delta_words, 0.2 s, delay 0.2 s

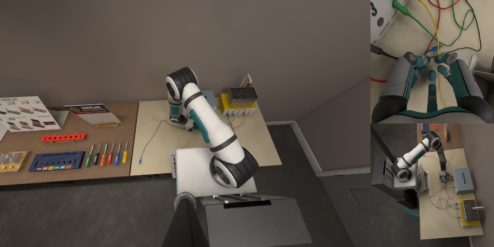R 94 934 438, 66 75 2, -21 20 -96, 25, tips 0 -21 147, 20 -7 146, 12 17 147, -12 17 146, -19 -6 146. Base. Camera 1792, 0 89 45, 100 0 0

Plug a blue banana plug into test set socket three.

R left 40 down 8 away 2 ccw 20 tipright 1 close 1i500500500m500499500r500500500l500500500 B500500500
